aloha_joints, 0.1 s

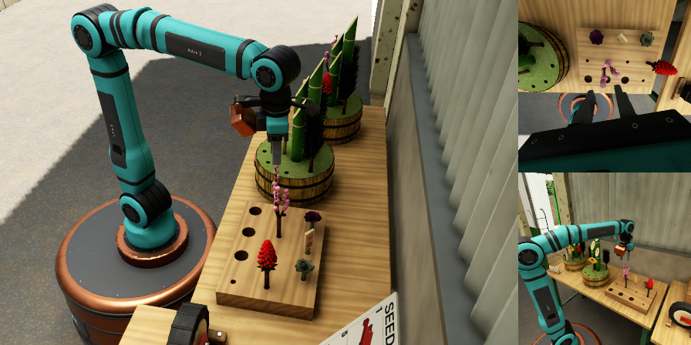R joints 29 -9 100 0 87 144, 508 -248 318, 2 -1 -100, 12 -99 1, 35. Camera 525 -1152 971, -5 79 -62, 100 6 0
[0.505, -0.151, 1.752, -0.002, 1.519, 2.516, 0.32]

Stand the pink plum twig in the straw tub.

[0.504, -0.153, 1.772, -0.002, 1.502, 2.517, 0.32]
